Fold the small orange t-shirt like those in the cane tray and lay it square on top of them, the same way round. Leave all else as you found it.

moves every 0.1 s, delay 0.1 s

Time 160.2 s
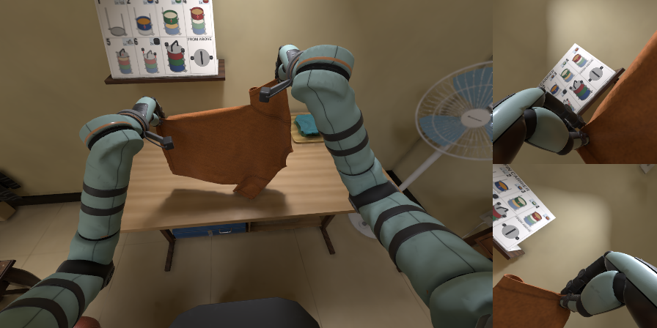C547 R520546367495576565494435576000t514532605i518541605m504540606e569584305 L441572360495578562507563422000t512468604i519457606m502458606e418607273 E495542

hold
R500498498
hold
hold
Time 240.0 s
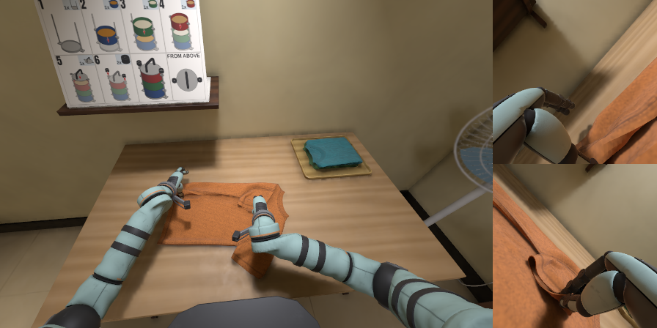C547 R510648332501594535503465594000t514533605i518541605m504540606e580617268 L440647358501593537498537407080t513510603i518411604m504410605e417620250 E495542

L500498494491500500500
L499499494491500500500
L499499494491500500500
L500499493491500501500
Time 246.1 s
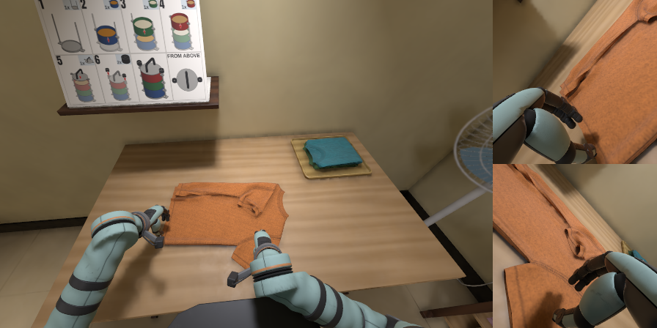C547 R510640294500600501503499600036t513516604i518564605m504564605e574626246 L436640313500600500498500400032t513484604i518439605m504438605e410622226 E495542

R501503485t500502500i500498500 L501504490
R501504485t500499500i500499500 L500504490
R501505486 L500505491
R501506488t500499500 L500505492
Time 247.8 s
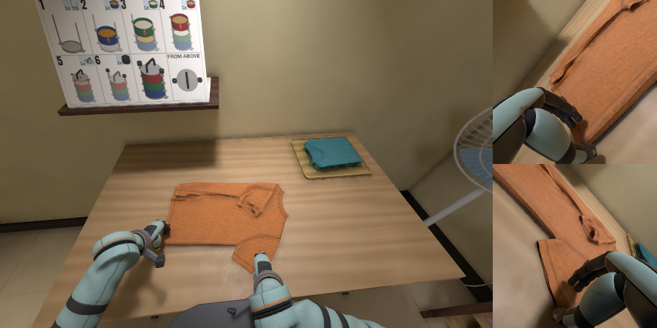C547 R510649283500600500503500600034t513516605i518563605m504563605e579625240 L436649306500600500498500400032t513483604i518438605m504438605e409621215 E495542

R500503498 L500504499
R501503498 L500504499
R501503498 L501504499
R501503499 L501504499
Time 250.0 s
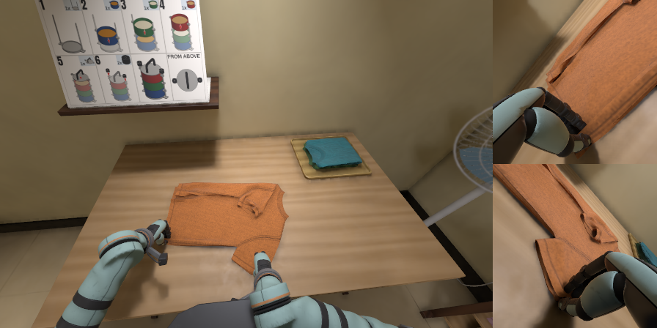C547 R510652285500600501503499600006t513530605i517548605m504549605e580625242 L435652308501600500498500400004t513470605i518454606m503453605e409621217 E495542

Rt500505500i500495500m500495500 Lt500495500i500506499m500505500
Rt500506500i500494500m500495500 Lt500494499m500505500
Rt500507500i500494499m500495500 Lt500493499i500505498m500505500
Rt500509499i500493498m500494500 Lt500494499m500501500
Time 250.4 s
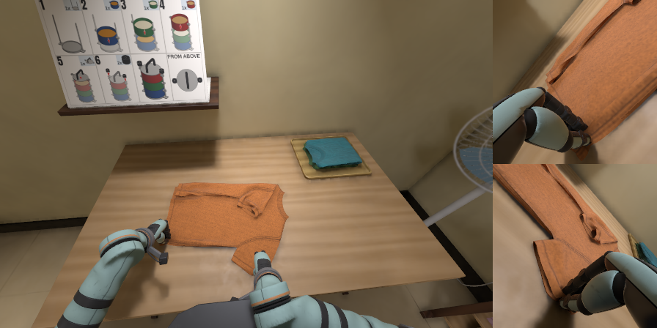C547 R510652285500600501503499600000t513532606i518545606m504545606e580625242 L436652308501600500498500400000t513469606i518458606m503458605e410621217 E495542

Rt500504498i500497499m500494499 Lt500489497i499507498m500501499
Rt500511497i499494498m500498499 Lt501484495i498510496m500503498
Rt501516496i499491497m500497498 Lt501483494m500504498
Rt502521494i499490496m500496497
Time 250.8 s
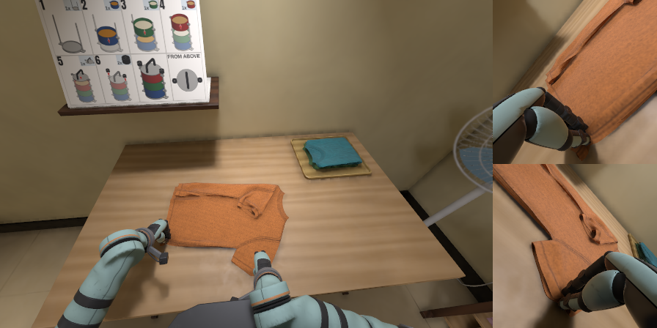C547 R510652285500600501503499600000t512531606i518543606m503542606e580625242 L436652308501600500498500400000t513468606i518458605m503459605e410621217 E495542

Rt502521494i499489496
hold
R501501500
R501499500 L499499500
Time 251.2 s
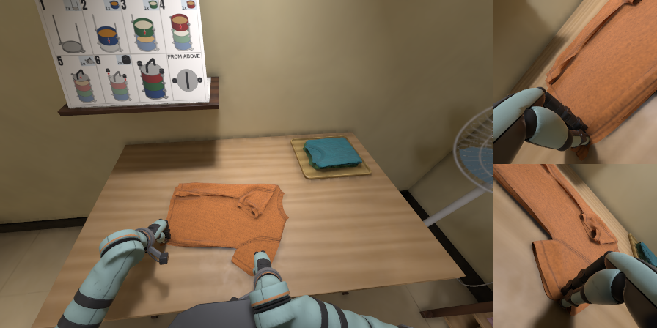C547 R510652285500600500503500600000t512534606i519543606m503543605e580625242 L436652308501600500498500400000t512468606i518458605m503460605e410621217 E495542

R500495501e500500503 L499497500
R500492501 L500495501
R500491502 L501494501
R501490502 L501494501
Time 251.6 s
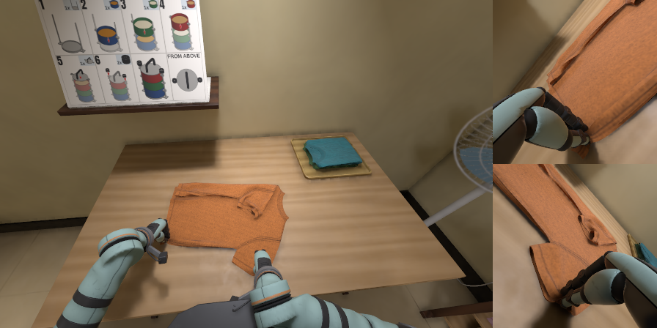C547 R510650285500600500503500600000t512534606i519543606m503543605e580624242 L436651308500600500498500400000t512468606i518458605m503460605e410621217 E495542

R501490502 L500494501
R501490503 L500494501
R500489504499500500500 L501493501499500500500
R500489506 L501493502498500501500
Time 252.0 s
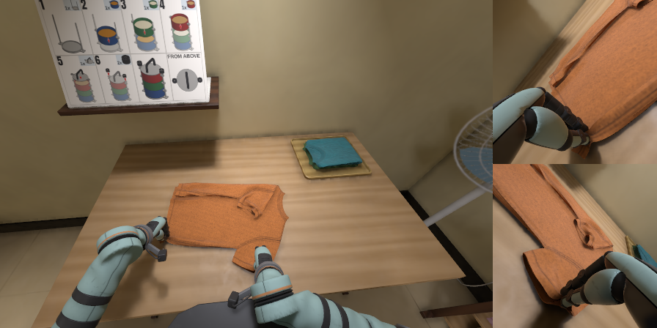C547 R510646287500600500503500600000t512534606i519543606m503543605e578625242 L436649309501600500498500400000t512468606i518458605m503460605e410621219 E495542

R501489506499500500500 L500493503497500501500
R501489507499500500500 L500493504497500500500
R500489508499500500500 L501493504498500500500
R501491506499500500500e493501505 L501495502499500500500
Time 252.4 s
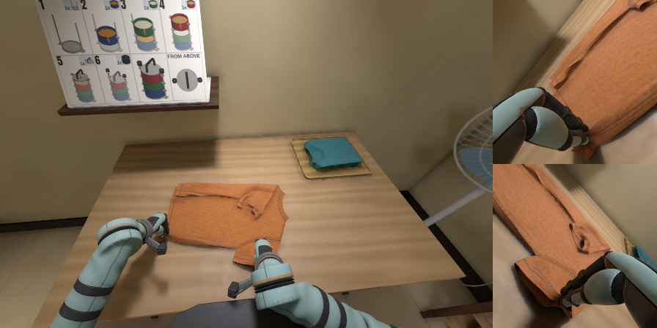C547 R510642290499600498503502600000t512534606i519543606m503543605e575626242 L436647311500600496498496400000t512468606i518458605m503460605e410622223 E495542

R501495502e497500504 L500496501
hold
R500498499
L501499498
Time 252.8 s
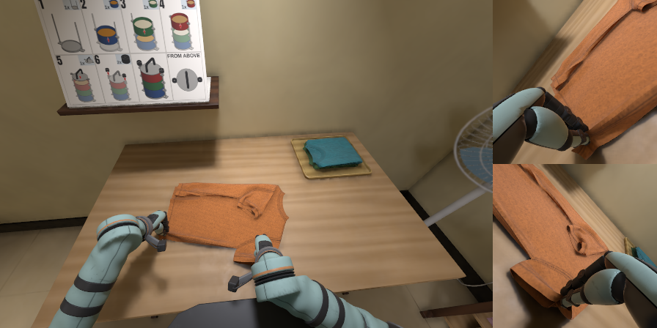C547 R510640291500600497503503600000t512534606i519543606m503543605e573626243 L436646311500600495498495400000t512468606i518458605m503460605e410622224 E495542

hold
R501498500
R501493504499500500500 L500497501499500500500
R500488508 L500495503498500500500
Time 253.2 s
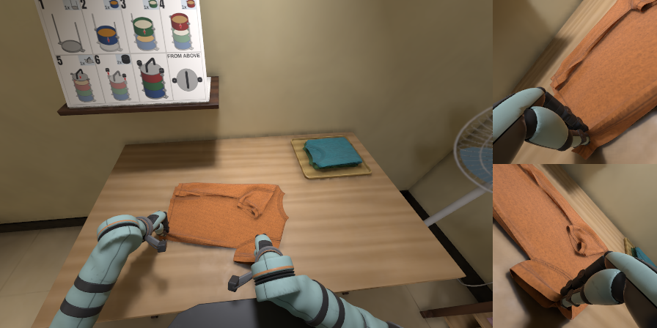C547 R510640292500600497503503600000t512534606i519543606m503543605e573626243 L436646311500600495498495400000t512468606i518458605m503460605e410622224 E495542

R500486511499500500500 L501495504497500500500
R501486512 L501496504
R501487512499500500500 L501496504498500500500
R501488512 L501495504498500500500
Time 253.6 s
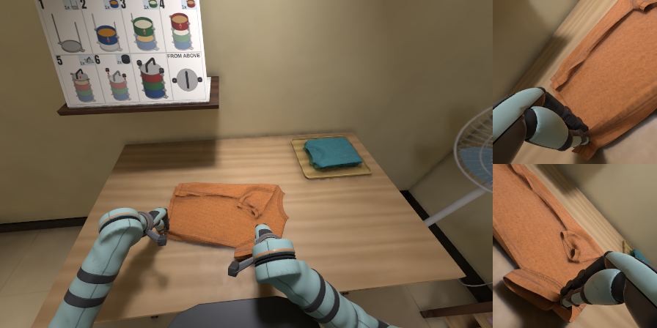C547 R510634297500600495502505600000t512534606i519543606m503543605e567627244 L436645313500600491498491400000t512468606i518458605m503460605e411622228 E495542

R501490513e490499510 L500495504498500500500
R501491514499500500500e492498511 L500496504497500500500
R501492514498500500500e490498511 L501497504497500500500
R501493514498500500500 L501497504497500501500
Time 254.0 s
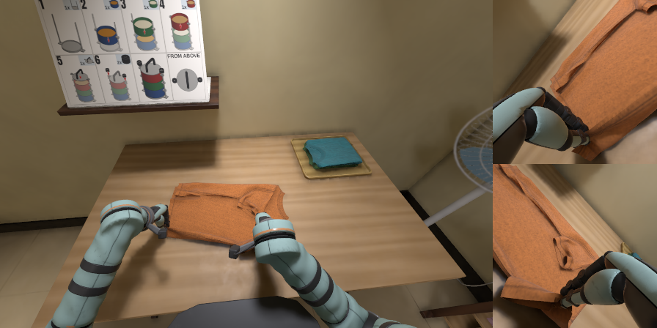C547 R511631303499600493502507600000t512534606i519543606m503543605e562627248 L436643315500599487497487401000t512468606i518458605m503460605e411622232 E495542

R501494516498500500500 L501497505496500501500
R501494517498500500500 L501497505496500500500
R501494517498500500500 L501497505496500500500
R501495516497500500500 L500497505496500500500
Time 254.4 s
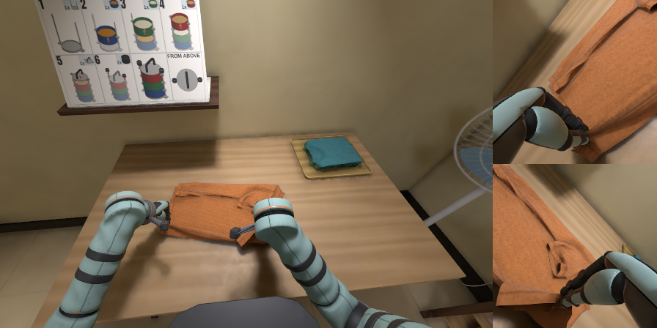C547 R511628310500599489502511599000t512534606i519543606m503543605e557626252 L436643317500598481498481402000t512468606i518458605m503460605e412621237 E495542

R501496517497500500500 L501497505496500500500
R501497517498500500500e497495516 L501498505496500500500
R501499517498500500500e499494517 L500498505497500500500
R502500517497501500500e498494516 L500499505497500500500
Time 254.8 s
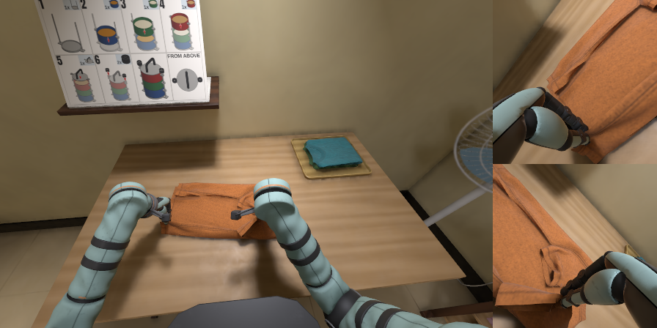C547 R511627318500599484502516599000t512534606i519543606m503543605e553624258 L436642320500597475497475403000t512468606i518458605m503460605e414621242 E495542

R502501517496500500500e499494516 L500499506496500501500
R501502517496500500500e505493519 L501500506496500501500
R501503517497500501500e511491523 L501500506496500500500
R501503517497500501500e514490524 L500500506496500500500
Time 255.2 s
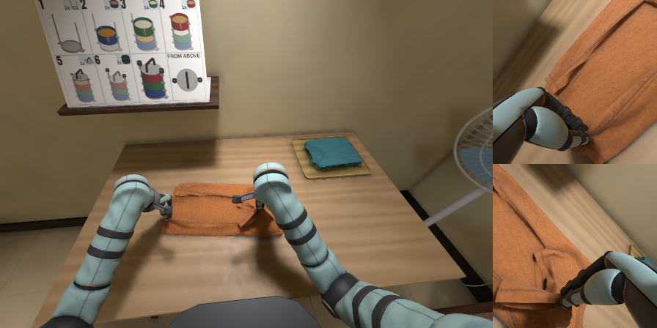C547 R511629326500598478503522598000t512534606i519543606m503543606e553621265 L436643322499595469498469405000t512468606i518458605m503460605e415620247 E495542

R501504516497500500500e515488524 L501500505497500500500
R501504515497500500500e515487523 L501500505497500500500
R502504513497500501500e515487521 L500500504497500500500
R501505512497500501500e514487519 L500500504497500500500
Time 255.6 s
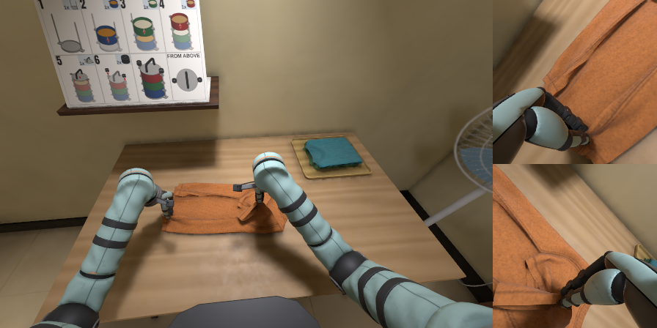C548 R511631333500596473503527596000t512534606i519543606m503543606e559616275 L436644325499593464497464407000t512468606i518458605m503460605e416618252 E495542

R501505512497500500500e509489515 L500500504497500500500
R501506512498500500500 L501500504497500501500
R501507511498500501500 L501501504
R501507510498500501500 L500501504498500500500
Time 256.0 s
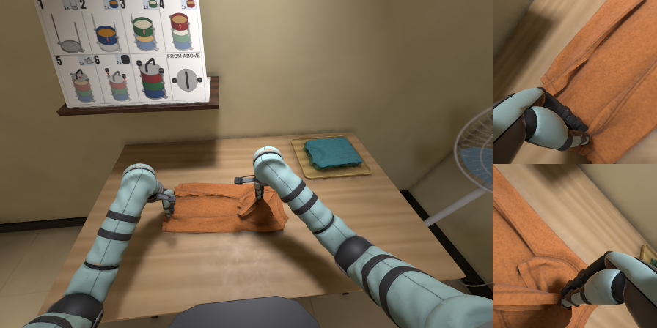C548 R511635338499595469503532595000t512535606i519543606m503543606e563612282 L436644327499592460498460409000t512468606i518458605m503460605e416617255 E495542

R501508510498500500500 L500501503497500500500
R501508509498500500500 L501502503497500500500
R501509508498500500500 L501502503498500500500
R501509507498500500500 L500502502498500500500
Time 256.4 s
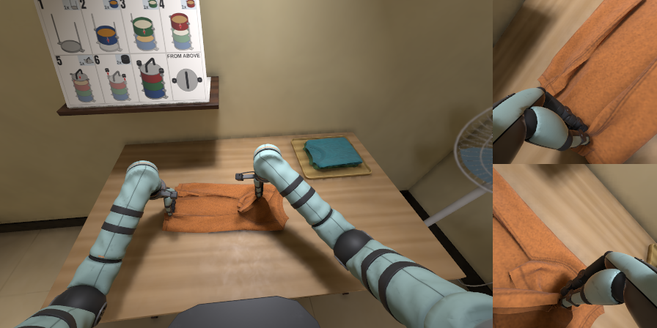C548 R512639343499594465503535594000t512534606i519543606m503543606e562609284 L436646328499590456498456410000t512468606i518458605m503460605e417616258 E495542

R501505504
hold
R500498499500500500500 L501498499
hold
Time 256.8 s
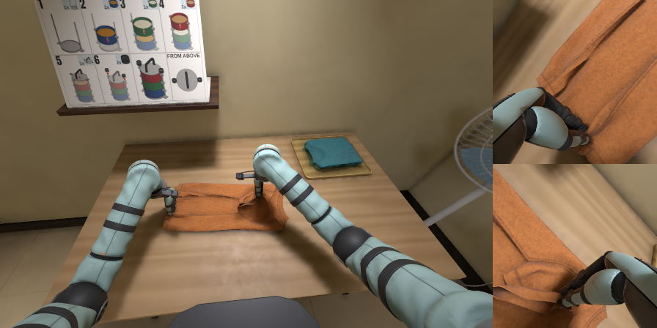C548 R512641344499593463502537593000t511534606i519543606m503543606e562608286 L436647329499589455498455411000t512468606i518458605m503460605e418616259 E495542

hold
R501500502 L500499502
R501501504 L500499505
R500501505 L501499506
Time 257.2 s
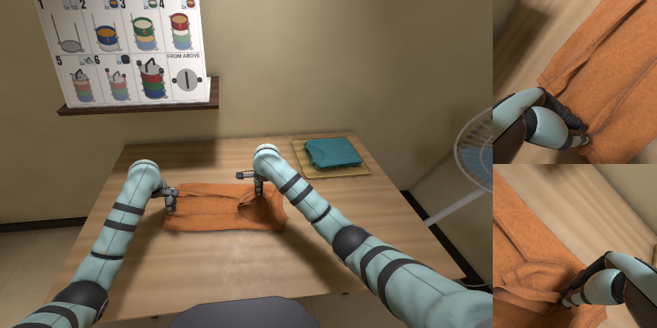C547 R512642345499593463502537593000t511534606i519543606m503543606e562608286 L436647330499589455498455411000t512468606i518458605m503460605e418615260 E495542

R500502505 L501499506
R501502505 L501499506
R501501505 L501499506
R501501505 L501499505
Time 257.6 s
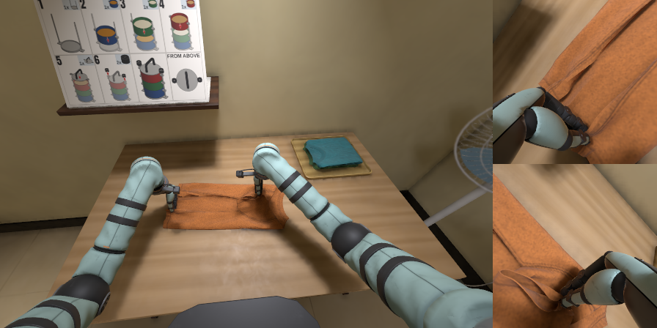C548 R512643348499593463502537593000t511534606i519543606m503543606e561607287 L436647333499589455498455411000t512468606i518458605m503460605e418614262 E495542

R500501505 L500500505
R501502505 L500500506
R500502505 L500499506
R501502506 L501499505
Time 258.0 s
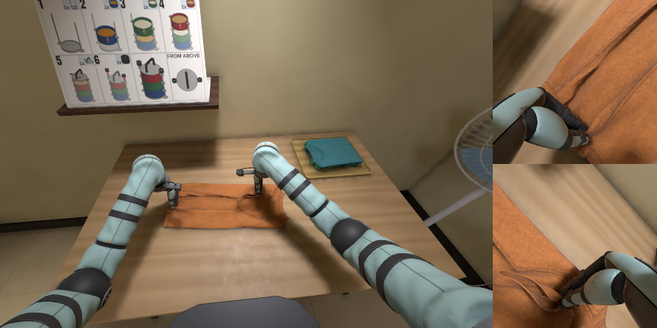C548 R512645350499593463502537593000t511534606i519543606m503543606e561606289 L436648336499589455498455411000t512468606i518458605m503460605e418613265 E495542

R500501505 L501499505
R501501505 L501499506
R501501505 L500499505
L500499503
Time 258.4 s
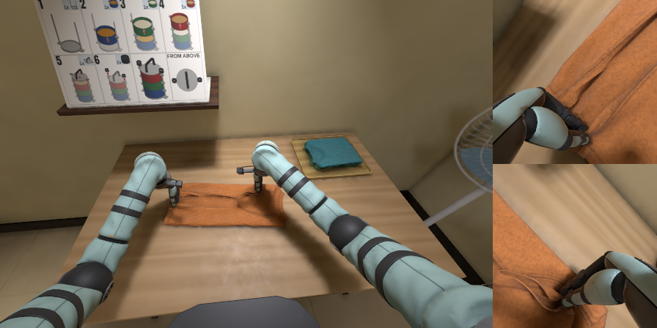C548 R512646353499593463502537593000t511534606i519543606m503543606e560604290 L436648339499589455498455411000t512468606i518458605m503460605e419611267 E495542

R500499500
hold
hold
hold
R500498498502500500500t502517494i497491496m501496498 L501498498502500500500t501485495i499510496m501502499
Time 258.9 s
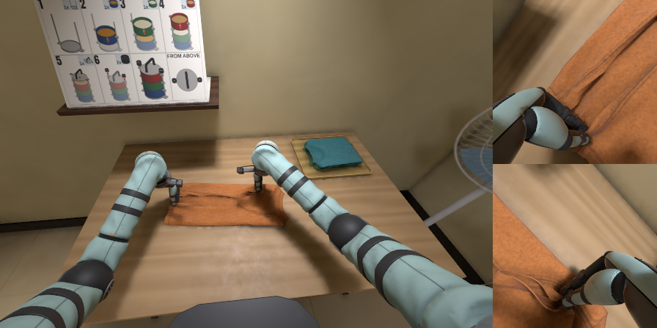C548 R512646354499593463502537593000t511534606i519543606m503543606e560604291 L436648339499589455498455411000t512468606i518458605m503460605e419611268 E495542

R500498498504500500500t501501500i499505501m500509502 L501497498504500500500t501500500i501495501m500489503
R501498499504500500500t501473502i500529503m500527504 L500497499505500500500t500526502i501469503m500466504
R501497499504500500500t502458498i500542500m501542500 L500497499506500500500t500541498i500458500m500456500
R500497499505500500500t502458496i499538498 L500497499506500500500t500539497i499458497m501465498
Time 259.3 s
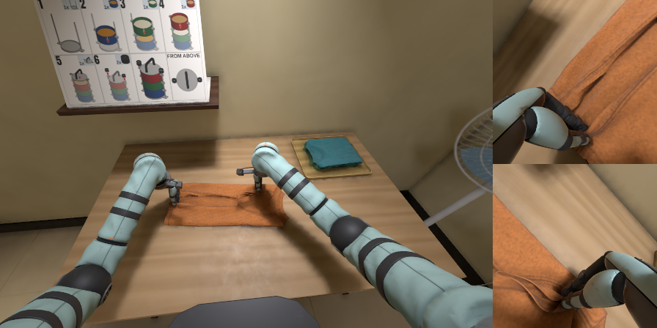C548 R512646354499594467503533594006t511531606i518547607m502552608e561605290 L436648339499591459498459409008t512472606i518453607m503449608e418612266 E495542

R500497499505500500500i499526496 L500497499505500500500m501480497
R500497500505500500500t500489497m500510497 L500497500506500500500m500490498
R500497500506500500500t500496499 L500498500507500500500
R501497500507500500500i500503499m500503499 L500497501508500500500m500497499
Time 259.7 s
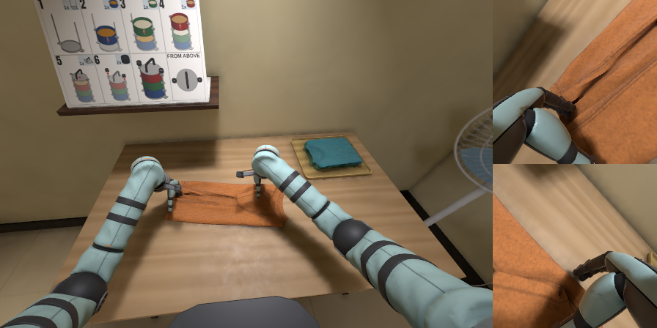C548 R512645354499597474503526597080t513491603i518586605m504587606e562606289 L436647340499595467498467406080t513509604i517414605m503413606e417613262 E495542

R501497501507500500500 L500496501508500499500
R501496501507500500500 L501496500508500499500
R500496501507500500500 L500496501509500500500
R500496501507500500500 L500496501508500500500
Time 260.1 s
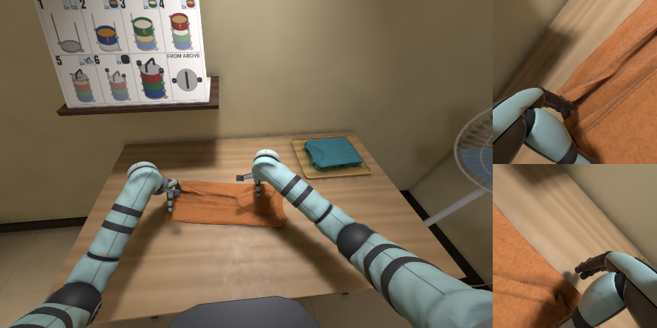C548 R512645355500599484503516599080t513489603i518589604m503590605e565607287 L436646341500598479497479402080t512510603i517413605m503410605e415615258 E495542

R500495501507500500500 L500495501508500500500
R500494500505500500500 L500494500506500500500
R500493500503500500500 L500493500504500500500
R500492501502500500500 L499491501504500500500
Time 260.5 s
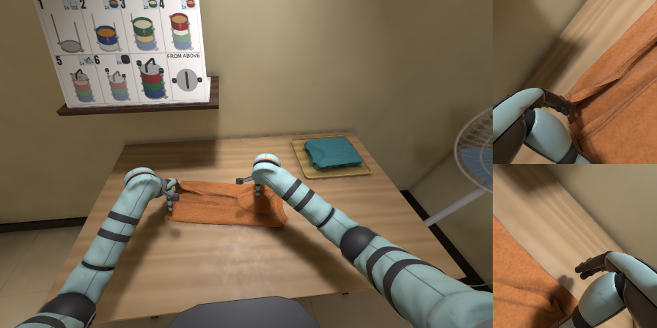C548 R512643356500600494503506600080t513489603i518589604m503590605e566608286 L436645342500599490497490401080t512510603i517413605m503410605e413616255 E495542

R500490501502500500500 L498490501504500500500
R499489500503500500500 L498489500503500500500
R498488500503500500500 L498487500503500500500
R498486500502500500500 L498486500504500500500
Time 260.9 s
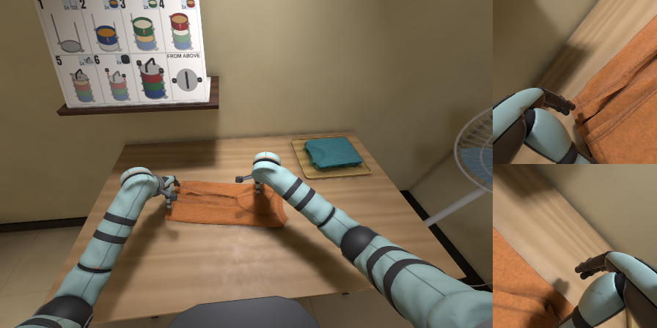C548 R511640357500600497503503600080t513489603i518589604m503590605e566608286 L435641343500600495497495400080t512510603i517413605m503410605e412616254 E495542

R498487500502500500500 L498486500503500500500
R499491499 L499491500502500500500
hold
hold
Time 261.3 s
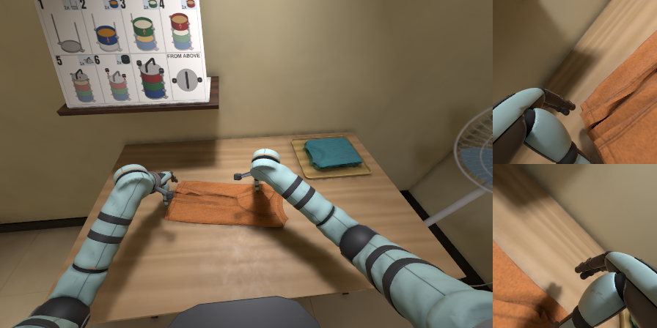C547 R511635358500600500503500600080t513489603i518589604m503590605e566608286 L434637343500600500497500400080t512510603i517413605m503410605e411616254 E495542

hold
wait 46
B502506500
B507519500
B513532500
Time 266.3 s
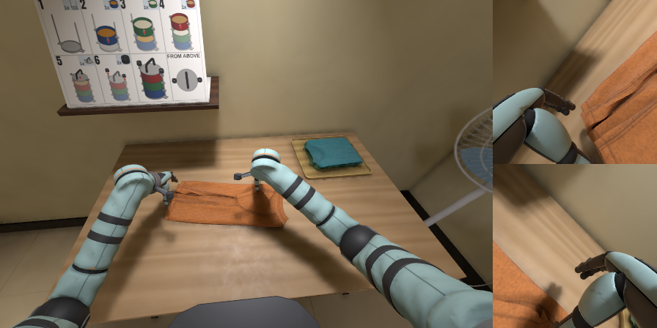C547 R510635358499600500503500600080t513489603i518589604m503590605e565608287 L434636343500600500497500400080t512510603i517413605m503410605e410616254 E495542

B515537500
B513533500
B508521500
R507497497
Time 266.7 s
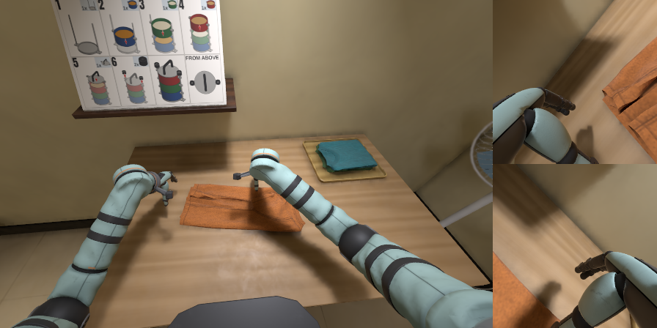C548 R511635357500600500503500600080t513489603i518589604m503590605e568607286 L435638343501600500497500400080t512510603i517413605m503410605e413616253 E495542

hold
L507495497
hold
hold
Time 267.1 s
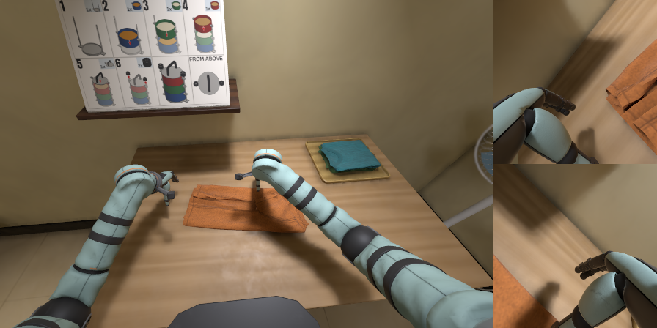C547 R511635358499600500503500600080t513489603i518589604m503590605e565608287 L434636343499600500497500400080t512510603i517413605m503410605e410616254 E495542

hold
hold
hold
hold
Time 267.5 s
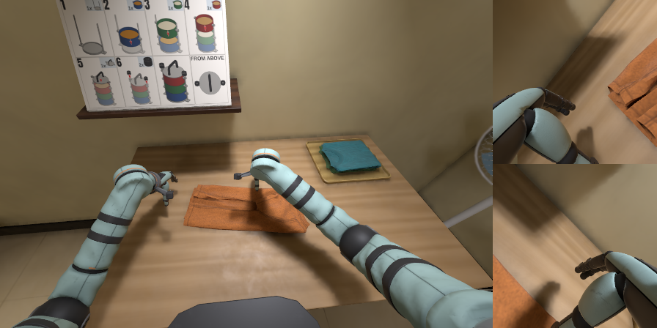C548 R511635358500600500503500600080t513489603i518589604m503590605e567608286 L434637343500600500497500400080t512510603i517413605m503410605e412616253 E495542

hold
hold
R499498500 L499498500
R500497499e499505503 L500497499e500505504
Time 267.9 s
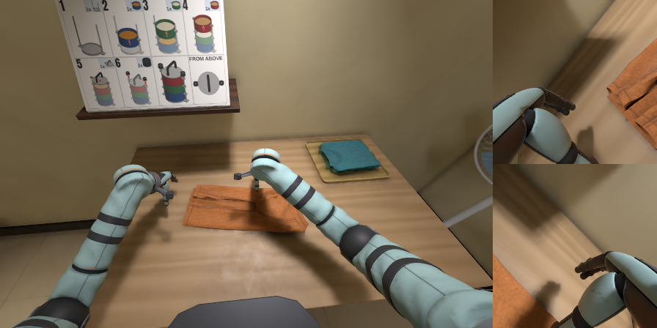C547 R510635358500600500503500600080t513489603i518589604m503590605e565608286 L434637343500600500497500400080t512510603i517413605m503410605e411616254 E495542

Re498511504 Le499510505
R501498499e497515505 L501498499e499514507
Re496517506 Le499515509
Re495520507 Le499518511
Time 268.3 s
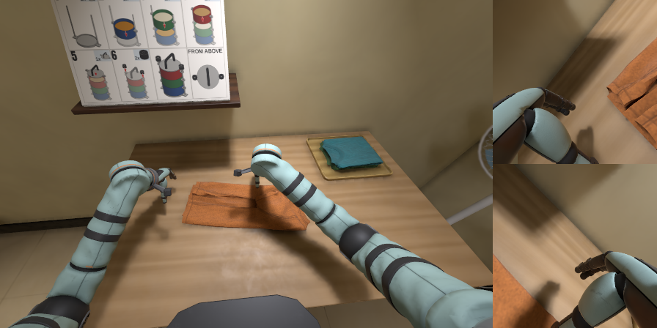C548 R511631356500600500503500600080t513489603i518589604m503590605e565607286 L434632341500600500497500400080t512510603i517413605m503410605e411615253 E495542

Re494521508 Le499519512
Re493521508 Le499519513
Re493520508 Le500518513
Re493518508 L501498499e500516512
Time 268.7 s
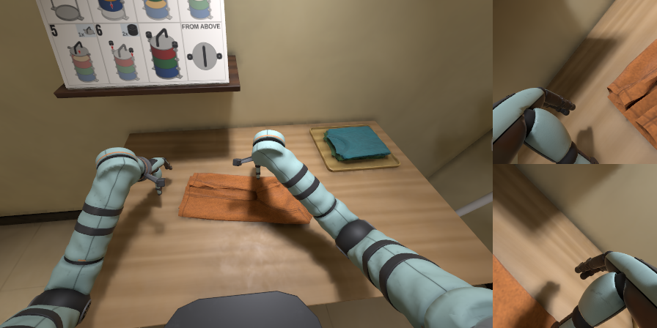C551 R511621351499600500503500600080t513489603i518589604m503590605e563607284 L435622337500600500497500400080t512511603i517413605m503410605e411614253 E495542

R500498499e493516507 Le500513511
Re494512505 L500499499e500510509
R500499499 Le500507506
hold
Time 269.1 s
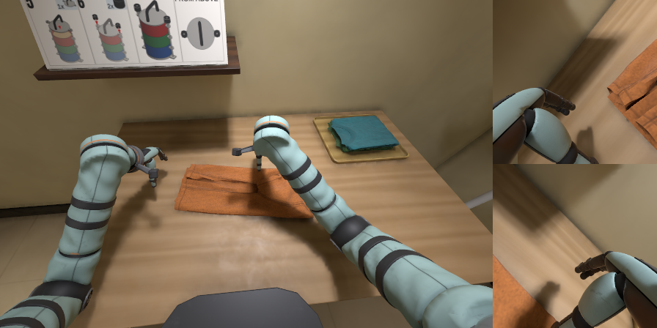C552 R511613347500600500503500600080t513489603i518589604m503590605e561606282 L435614333500600500497500400080t512511603i517413605m503410605e411612253 E495542

hold
hold
hold
R501500499
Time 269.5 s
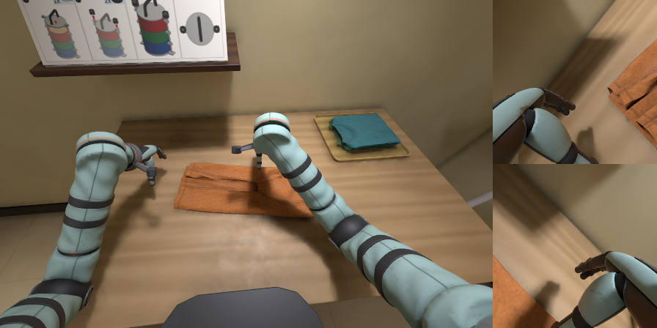C553 R511612346500600500503500600080t513489603i518589604m503590605e560606282 L435613332500600500497500400080t512511603i517413605m503410605e411612253 E495542

hold
Rt500503501i500498501m500499500 L501499499i501500500m500501500
R495499499500497500500t500510501i500490501m500494500 L502499497500504500500t500494501i500506500m500506500
R487499499500492500500t500516501i500485501m500488500 L502499493500509500500t500489501i500511500m500512500
